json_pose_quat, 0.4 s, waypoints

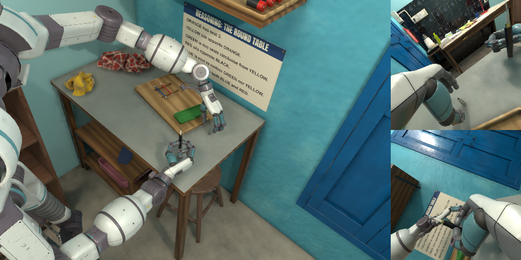R 570 193 106, 13 96 25, 99 -14 2, 0, tips 24 43 134, 27 69 136, 8 56 79. L 737 314 61, 4 -8 -100, -48 87 -9, 60, tips 22 -17 153, 34 -97 154, 9 -97 154. Base. Camera 368 -681 1110, 20 67 -72, 98 -20 8
{"right": {"position": [0.570, 0.193, 0.106], "rotation": [0.511, -0.459, -0.408, -0.601], "gripper": 0.000, "thumb": [0.024, 0.043, 0.134], "index": [0.027, 0.069, 0.136], "middle": [0.008, 0.056, 0.079]}, "left": {"position": [0.737, 0.314, 0.061], "rotation": [0.008, -0.250, 0.967, -0.046], "gripper": 0.060, "thumb": [0.022, -0.017, 0.153], "index": [0.034, -0.097, 0.154], "middle": [0.009, -0.097, 0.154]}, "base": [0.000, 0.000, 0.000]}

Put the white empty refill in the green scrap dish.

{"right": {"position": [0.570, 0.192, 0.105], "thumb": [0.024, 0.053, 0.130], "index": [0.029, 0.057, 0.128]}, "left": {"position": [0.737, 0.314, 0.077], "rotation": [0.005, -0.251, 0.967, -0.048], "thumb": [0.021, -0.017, 0.154], "index": [0.034, -0.098, 0.154], "middle": [0.009, -0.098, 0.154]}}
